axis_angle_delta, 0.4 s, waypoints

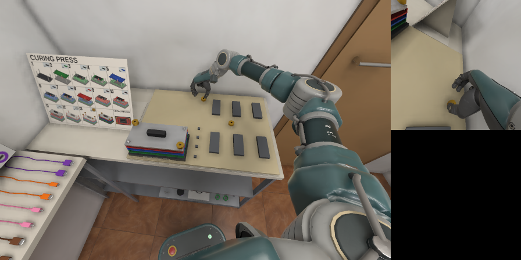R 684 -224 65, 0 0 -100, 67 74 0, 36, tips 15 21 125, 24 73 126, 6 72 126, -10 41 66, -21 39 60. Base. Head -17 53. Camera 125 -26 570, 57 -17 -80, -29 -96 0

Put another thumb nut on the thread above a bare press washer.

position: 0.9 -2.1 -0.6; rotation: -0.38 -0.31 -0.87 0.5; gripper: 3.6; thumb: 0.0 -0.1 0.0; middle: 0.0 0.0 0.0; ring: 0.0 0.0 0.0; little: 0.0 0.0 0.0
base: 0.0 0.0 0.0
head: 0.1 0.0
